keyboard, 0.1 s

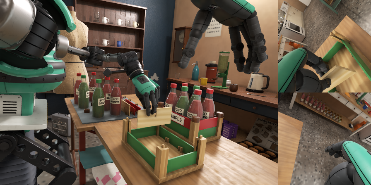R 141 9 337, -1 100 1, 99 1 10, 96, tips 15 -12 123, 21 106 124, 4 106 125, -13 107 122, -28 104 102. L 48 204 640, 28 96 11, -49 4 87, 1, tips 14 -38 124, 23 -54 125, 6 -55 125, -10 -43 56, -22 -41 51. Base. Camera 368, 1 21 98, 100 -6 0

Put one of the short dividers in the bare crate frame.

L> f8 s1 x1
